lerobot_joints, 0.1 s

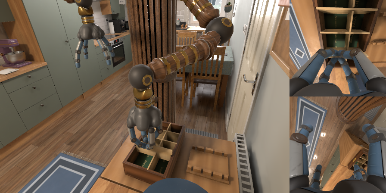R joints 16 92 -112 129 78 -72 24, 405 45 350, 0 0 -100, 0 100 0, 195, tips 0 -110 179, 109 0 179, 0 109 179, -109 0 179. L joints -89 -49 73 97 45 -81 -10, 527 498 100, 3 3 -100, -90 45 -1, 4, tips 0 12 177, 10 2 177, -1 -12 177, -12 -1 177. Torso joints 701. Base. Camera 865 843 580, -62 -62 -48, -67 74 -8
{"right_j1.pos": 16.5, "right_j2.pos": 92.0, "right_j3.pos": -111.6, "right_j4.pos": 128.7, "right_j5.pos": 77.6, "right_j6.pos": -72.1, "right_j7.pos": 23.8, "right_grip.pos": 100, "right_thumb_x.pos": 0.0, "right_thumb_y.pos": -109.6, "right_thumb_z.pos": 178.9, "right_index_x.pos": 109.4, "right_index_y.pos": 0.0, "right_index_z.pos": 179.0, "right_middle_x.pos": 0.0, "right_middle_y.pos": 109.4, "right_middle_z.pos": 179.0, "right_ring_x.pos": -109.4, "right_ring_y.pos": 0.0, "right_ring_z.pos": 179.0, "left_j1.pos": -89.5, "left_j2.pos": -49.0, "left_j3.pos": 73.5, "left_j4.pos": 97.2, "left_j5.pos": 44.8, "left_j6.pos": -81.3, "left_j7.pos": -10.2, "left_grip.pos": 2, "left_thumb_x.pos": 0.0, "left_thumb_y.pos": 12.0, "left_thumb_z.pos": 176.5, "left_index_x.pos": 10.4, "left_index_y.pos": 1.7, "left_index_z.pos": 176.7, "left_middle_x.pos": -1.2, "left_middle_y.pos": -11.6, "left_middle_z.pos": 176.6, "left_ring_x.pos": -11.8, "left_ring_y.pos": -1.0, "left_ring_z.pos": 177.4, "t1.pos": 701.4, "forward.pos": 0.0, "left.pos": 0.0, "turn_left.pos": 0.0}

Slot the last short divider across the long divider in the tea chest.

{"right_j1.pos": 16.5, "right_j2.pos": 92.0, "right_j3.pos": -111.6, "right_j4.pos": 128.7, "right_j5.pos": 77.6, "right_j6.pos": -72.1, "right_j7.pos": 23.8, "right_grip.pos": 100, "right_thumb_x.pos": 0.0, "right_thumb_y.pos": -109.6, "right_thumb_z.pos": 178.9, "right_index_x.pos": 109.4, "right_index_y.pos": 0.0, "right_index_z.pos": 179.0, "right_middle_x.pos": 0.0, "right_middle_y.pos": 109.4, "right_middle_z.pos": 179.0, "right_ring_x.pos": -109.4, "right_ring_y.pos": 0.0, "right_ring_z.pos": 179.0, "left_j1.pos": -89.4, "left_j2.pos": -48.9, "left_j3.pos": 73.3, "left_j4.pos": 97.2, "left_j5.pos": 44.7, "left_j6.pos": -81.2, "left_j7.pos": -10.3, "left_grip.pos": 0, "left_thumb_x.pos": -1.0, "left_thumb_y.pos": -12.0, "left_thumb_z.pos": 158.6, "left_index_x.pos": -24.6, "left_index_y.pos": -10.3, "left_index_z.pos": 147.7, "left_middle_x.pos": 7.7, "left_middle_y.pos": 22.4, "left_middle_z.pos": 149.6, "left_ring_x.pos": 25.2, "left_ring_y.pos": 11.9, "left_ring_z.pos": 146.3, "t1.pos": 701.4, "forward.pos": -0.1, "left.pos": 0.1, "turn_left.pos": 0.0}
